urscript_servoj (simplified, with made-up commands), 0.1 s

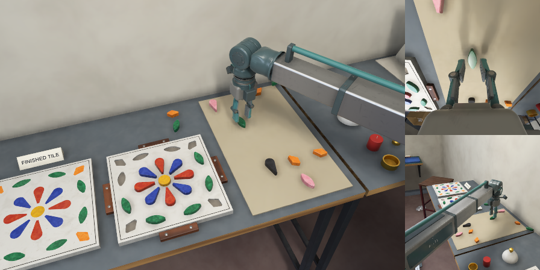R joints -23 92 159 161 0 -92 26, 768 305 45, 0 0 -100, -6 -100 0, 32. Torso joints 557. Base. Camera 69 776 780, 65 -30 -70, -46 -89 -4
servoj([-0.4005, 1.6040, 0.159, 0.161, 0.0032, -1.6011, 0.4559])
rq_move(170)
set_torso([0.557])
set_base([0.000, 0.000, 0.0000])

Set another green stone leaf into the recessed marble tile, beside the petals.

servoj([-0.4005, 1.5847, 0.159, 0.161, 0.0029, -1.5819, 0.4560])
